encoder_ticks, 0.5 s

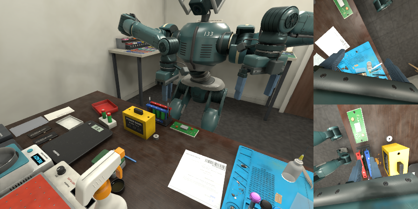R joints 107 10 -107 91 -73 76 -13, 432 16 146, 0 0 -100, 100 -1 0, 22. L joints 127 67 -115 111 -74 94 -89, 401 323 231, 0 -1 -100, -76 65 -1, 110. Torso joints 309. Base. Camera 950 316 436, -72 -49 -48, -57 82 0
3265,2164,833,3089,1215,2917,1902,22,3494,2813,744,3312,1211,3119,1032,110,309,0,0,2048

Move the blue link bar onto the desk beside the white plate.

3255,2256,808,3154,1184,2902,1875,22,3494,2813,744,3312,1211,3119,1032,110,309,0,0,2048
